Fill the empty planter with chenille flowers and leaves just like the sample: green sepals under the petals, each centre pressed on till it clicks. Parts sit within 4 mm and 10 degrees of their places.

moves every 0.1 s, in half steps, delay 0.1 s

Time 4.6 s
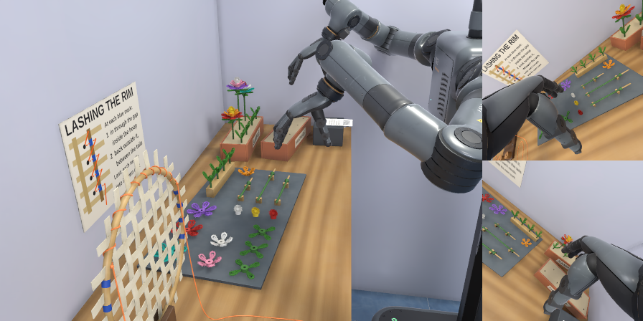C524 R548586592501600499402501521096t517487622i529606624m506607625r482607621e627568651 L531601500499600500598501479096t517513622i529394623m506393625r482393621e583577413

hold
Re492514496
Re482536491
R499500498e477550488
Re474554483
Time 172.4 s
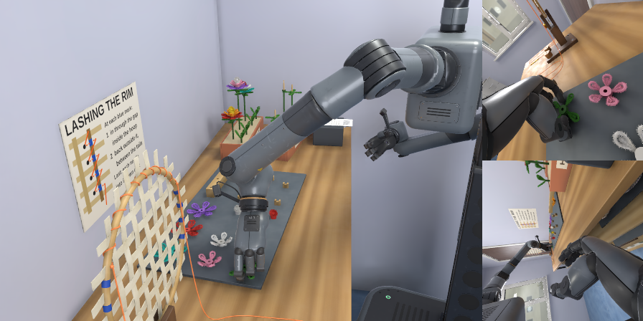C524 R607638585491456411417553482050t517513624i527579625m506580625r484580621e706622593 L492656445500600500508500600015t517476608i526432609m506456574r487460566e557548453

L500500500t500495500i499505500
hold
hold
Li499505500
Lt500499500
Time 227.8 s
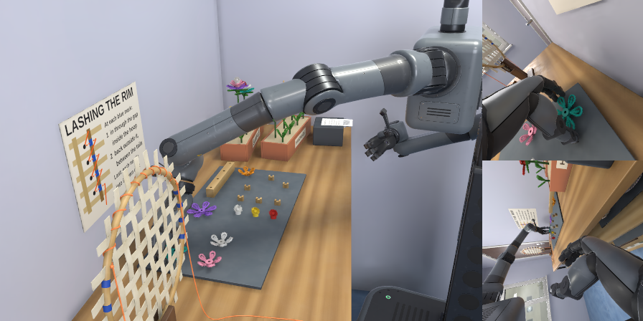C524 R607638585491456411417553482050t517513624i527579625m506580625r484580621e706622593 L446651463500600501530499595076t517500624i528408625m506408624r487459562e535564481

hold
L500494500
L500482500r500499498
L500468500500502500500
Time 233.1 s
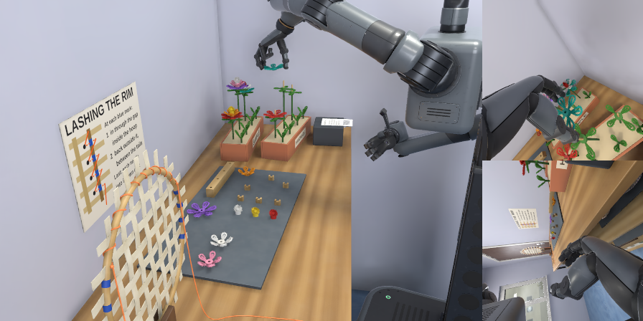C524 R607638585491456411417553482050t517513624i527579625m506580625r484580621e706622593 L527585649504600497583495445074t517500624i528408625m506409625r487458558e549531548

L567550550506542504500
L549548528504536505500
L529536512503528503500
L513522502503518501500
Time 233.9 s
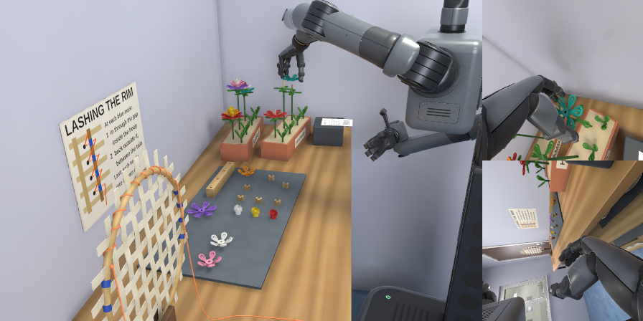C524 R607638585491456411417553482050t517513624i527579625m506580625r484580621e706622593 L541598659499600500559501419074t517500624i528408625m506409625r487458558e548536551

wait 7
L499500498
hold
hold
hold
L499508498499502498500
L501514496501504497500
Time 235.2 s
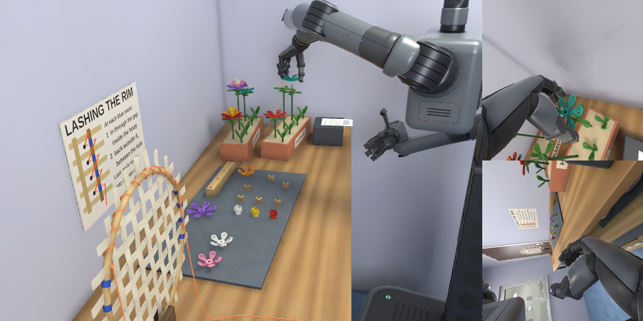C524 R607638585491456411417553482050t517513624i527579625m506580625r484580621e706622593 L541598659499600500559500419074t517500624i528408625m506409625r487458558e548537550

hold
L499502498
L500500500
Lt499494500i500503500
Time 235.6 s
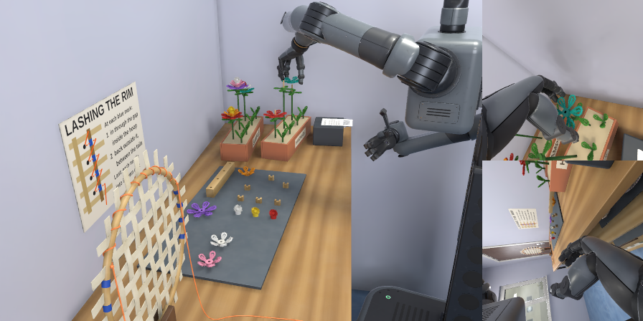C524 R606638585491456411417553482050t517513624i527579625m506580625r484580621e706622593 L541600658500600501558500419074t517500624i528408625m506409625r487458558e547537550

hold
L500502500
L500504500
L500506500
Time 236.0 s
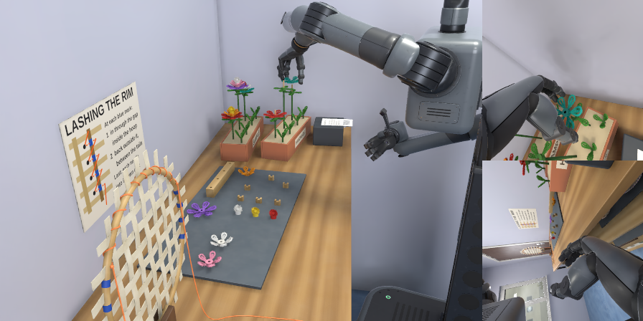C524 R607638585491456411417553482050t517513624i527579625m506580625r484580621e706622593 L541600658500600500558500419074t516500624i528409625m506409625r487458558e547538550

hold
L500504500
L500504500
L500504500
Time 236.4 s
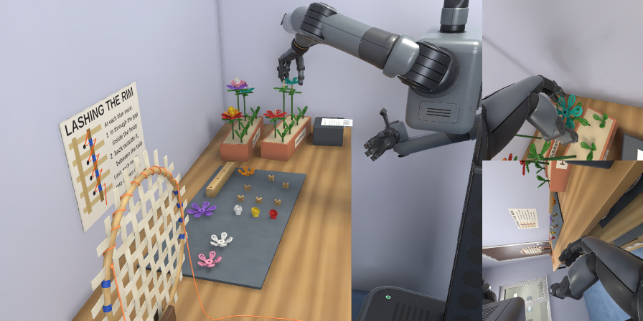C524 R607638585491456411417553482050t517513624i527579625m506580625r484580621e706622593 L541601658500600500558500419074t516499624i528409625m506409625r487458558e547538550

L500504500
L500506500t501494501i500503500
L500508500
L500510500
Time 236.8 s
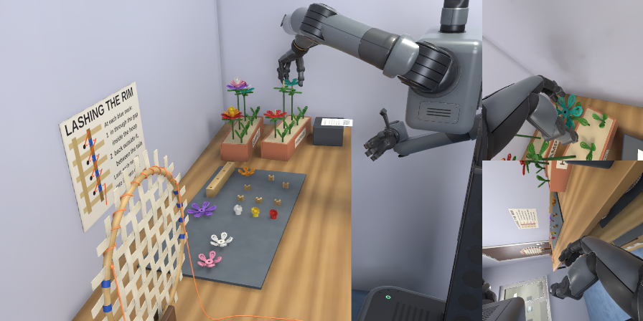C524 R607638585491456411417553482050t517513624i527579625m506580625r484580621e706622593 L541602658500600500558500419074t516500624i528409625m506409625r487458558e547539550

L500510500
L500510500
L500510500
L500510500
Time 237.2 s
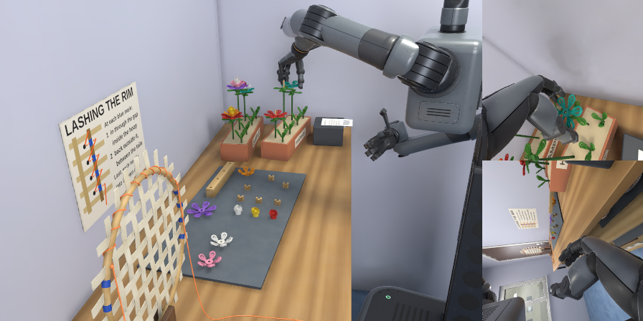C524 R607638585491456411417553482050t517513624i527579625m506580625r484580621e706622593 L540605658500600500558500419074t517500624i528409625m506409625r487458558e547540551

L500510500
L500510500
L500508500
L500506500
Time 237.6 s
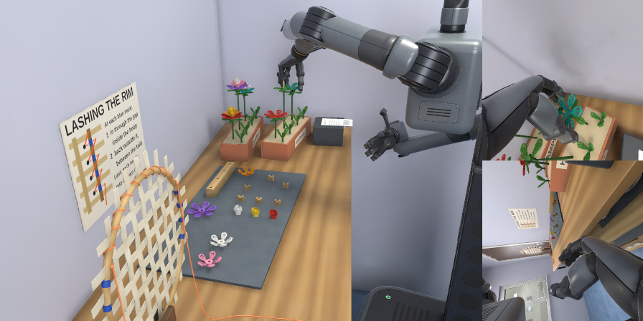C524 R607638585491456411417553482050t517513624i527579625m506580625r484580621e706622593 L540607658500600500558500419074t517500624i528409625m506409625r487458558e547541551

L499504498
hold
hold
L500500500
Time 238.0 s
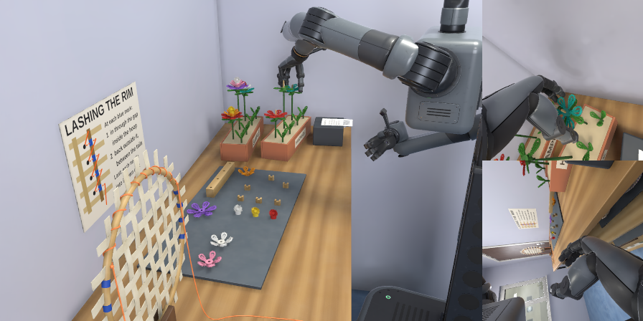C524 R607638585491456411417553482050t517513624i527579625m506580625r484580621e706622593 L540608658500600500558500419074t517500624i528409625m506409625r487458558e547541551

hold
Lt501495500i500502500m499502500
Lt500498500i500501500m500501500
Lt500501500i500499500m500499500
Lt500501500i500499500
Lt500502500i500498500m500498500
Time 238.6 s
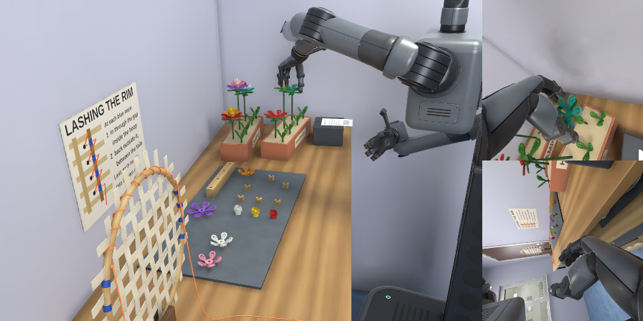C524 R607638585491456411417553482050t517513624i527579625m506580625r484580621e706622593 L540608658500600500558500419077t517501624i528407625m506408625r487458558e547541551

Lt500502500i500497500m500497500
Lt500506500i501493500m500492500r500501501
Lm500492500r500501504
Lt500503500i500495500r500501505
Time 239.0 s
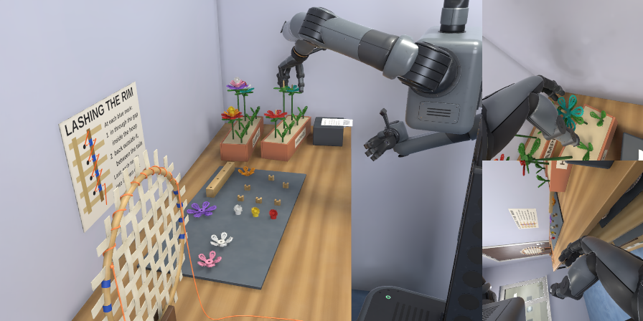C524 R607638585491456411417553482050t517513624i527579625m506580625r484580621e706622593 L540608658500600500558500419089t517507624i528401625m506401625r487458559e547541551

Lr500501505
Lr500501505
hold
hold
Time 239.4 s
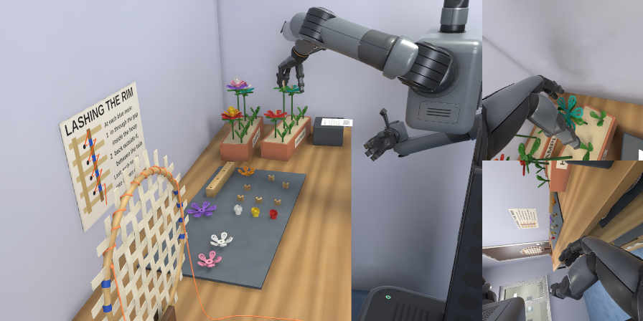C524 R607638585491456411417553482050t517513624i527579625m506580625r484580621e706622593 L540608658500600500558500419092t517507624i529399625m506399625r487460566e547541551

L500480500t500502499i500499500m500498500
L499458496500498500500
L488446476498488501500i500499500e503460482
L478446452496478501500
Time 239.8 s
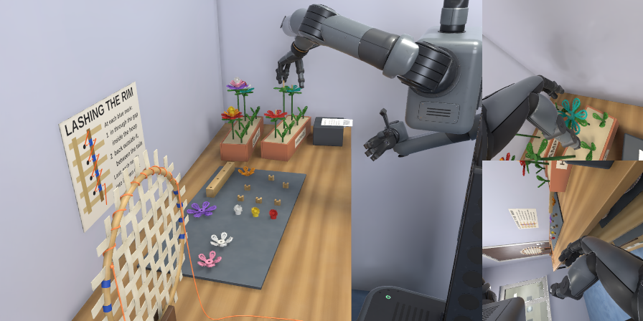C524 R606638585491456411417553482050t517513624i527579625m506580625r484580621e706622593 L540602658500600500559500420094t517508623i529398625m506398625r487460566e547539550

L463452426496470501500
L453464406496466501500
L445476396496466501500
L444486392496466501500
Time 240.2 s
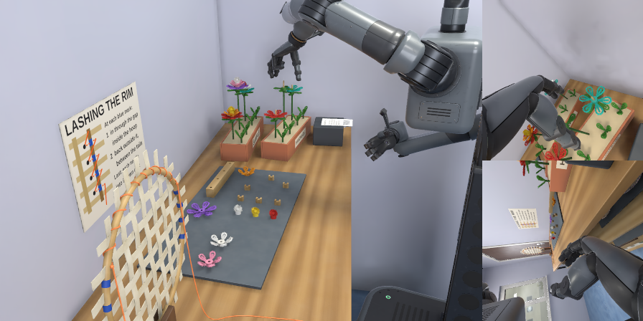C524 R607638585491456411417553482050t517513624i527579625m506580625r484580621e706622593 L530592637499600498578500438095t517509623i529397625m506397625r487460566e544526535

L444492392498466501500
L444500392498466501500e493476427
L443504394498466501500e496480430
L443508394498466501500e497488432
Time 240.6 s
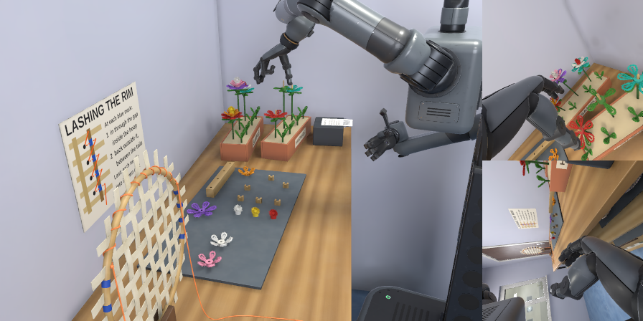C524 R607638585491456411417553482050t517513624i527579625m506580625r484580621e706622593 L519591617499600498590500457095t517509623i529397625m506397625r487460566e543521522

L442512393498464501500
L442516393498464501500
L443518394498466501500
L443522394498466501500
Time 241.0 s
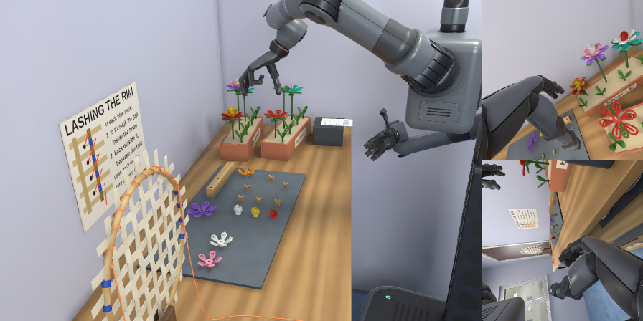C524 R607638585491456411417553482050t517513624i527579625m506580625r484580621e706622593 L506594590499600498599501485095t517509623i529397625m506397625r487460566e542520503

L445524396498464501500
L445526396498464501500e505508450
L444530398498466501500e506510454
L445532400500466500500e505516456
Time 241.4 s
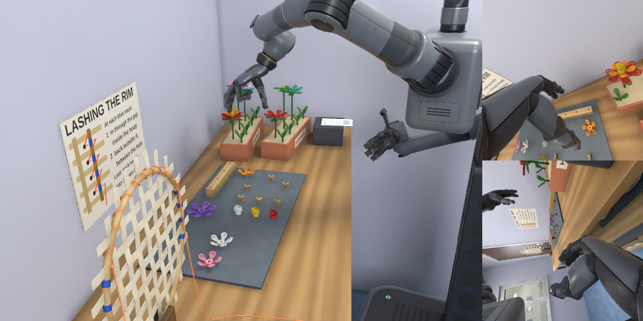C524 R607638585491456411417553482050t517513624i527579625m506580625r484580621e706622593 L495599570499600497600501509095t517509623i529397625m506397625r487460566e543522493

L445536400500462500500e502518461
L445538400501462502500e500518468
L445542402499462503500
L446544404498462501500
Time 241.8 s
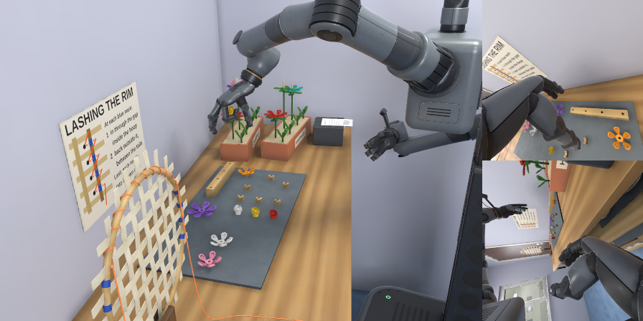C524 R607638585491456411417553482050t517513624i527579625m506580625r484580621e706622593 L483608548500600498593501536095t517509623i529397625m506397625r487460566e544526484

L446548406500460500500
L449554407501458502500
L450560411501456502500
L451566415501454502500e478546505
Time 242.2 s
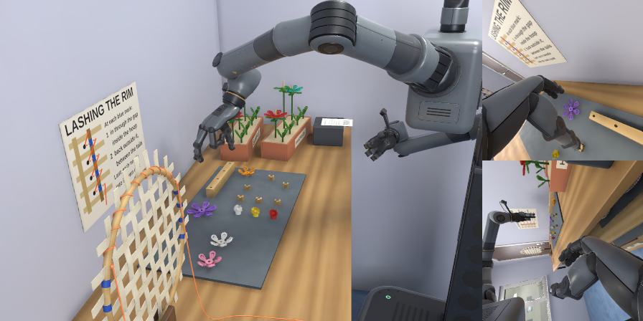C524 R607638585491456411417553482050t517513624i527579625m506580625r484580621e706622593 L470621525500600498574501567095t517509623i529397625m506397625r487460566e541534481

L455574424500450500500e473552519
L461580437500448500500
L475572462501454502500
L488560483501462502500
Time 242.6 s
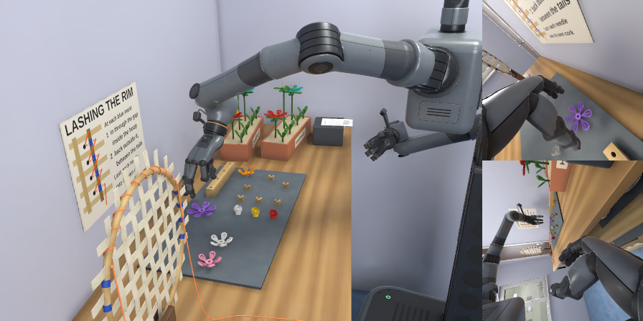C524 R606638585491456411417553482050t517513624i527579625m506580625r484580621e706622593 L462635511501600499548500588095t517509623i529397625m506397625r487460566e536543485

L496540495501474502500
L501524502501484502500
L501510504500492500500
L501504502
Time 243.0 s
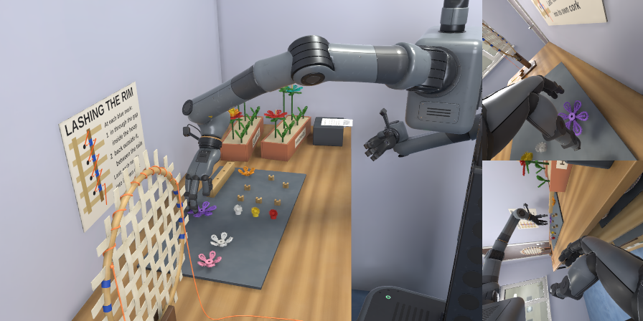C524 R607638585491456411417553482050t517513624i527579625m506580625r484580621e706622593 L461644511501600500531500595095t517509623i529397625m506397625r487460566e532551492

L500500500500500500500
hold
hold
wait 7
L502512499
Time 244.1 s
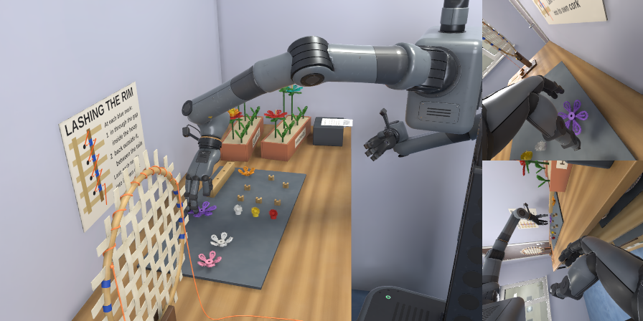C524 R607638585491456411417553482050t517513624i527579625m506580625r484580621e706622593 L461644511501600500531500595095t517509623i529397625m506397625r487460566e532551492

L502524499
L502528499501500502500
L500524500
L502520499
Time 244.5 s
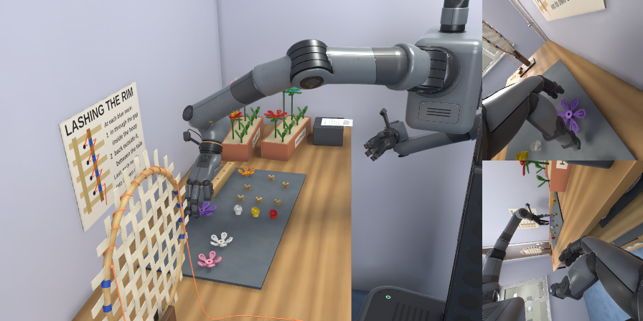C524 R606638585491456411417553482050t517513624i527579625m506580625r484580621e706622593 L461648511500600500531500595095t517509623i529397625m506397625r487460566e532554493

L500514500
hold
hold
hold
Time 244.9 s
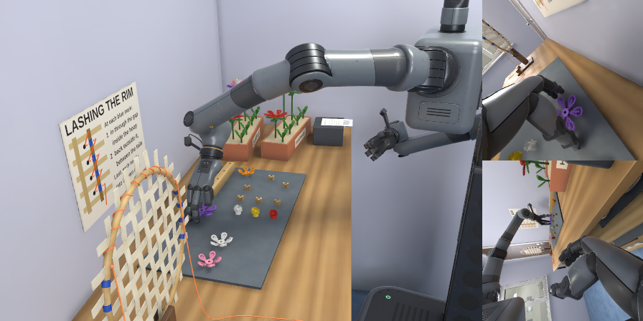C524 R607638585491456411417553482050t517513624i527579625m506580625r484580621e706622593 L461651511500600500531500595095t517509623i529397625m506397625r487460566e531555493

Lt500492501i499506500m500505500
Li499512500m500511500
Lt500493501i499511500m500512500
Lt500495500i500504500m500505500
Lt500499500m500499500
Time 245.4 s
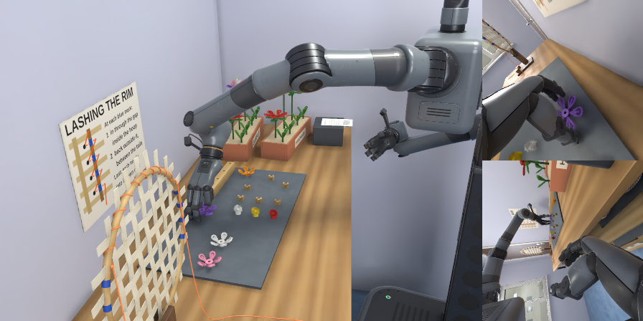C524 R607638585491456411417553482050t517513624i527579625m506580625r484580621e706622593 L461651511500600500531500595078t517502624i528408625m506407625r487460566e531555493

Lt500494501i500501500m500501500r500500499
Lt500494501i500503500m500503500r500500497
Lt500493501i500504500m500504500
Lr500500497
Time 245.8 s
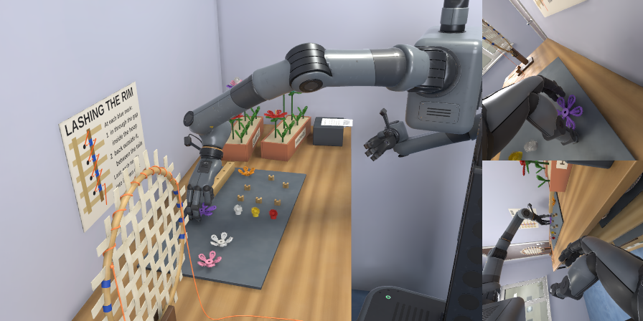C524 R607638585491456411417553482050t517513624i527579625m506580625r484580621e706622593 L461651511500600500531500595076t517500624i528408625m506407625r487460564e531555493

Lr500500497
hold
Lr500500497
hold
L502494499
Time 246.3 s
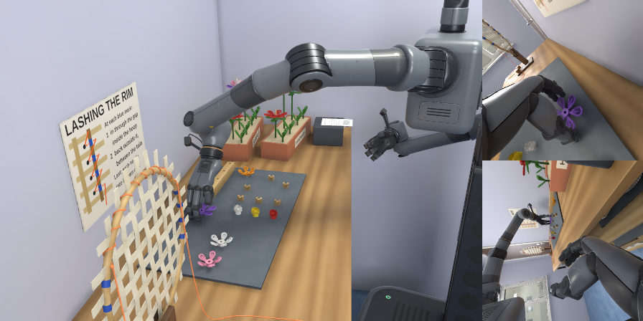C524 R607638585491456411417553482050t517513624i527579625m506580625r484580621e706622593 L461651511500600500531500595075t517500624i528409625m506407625r487460560e531555493

L503484501m500503500r500499498
L501468502502500499500
L501452502504502499500
L511442513506508498500
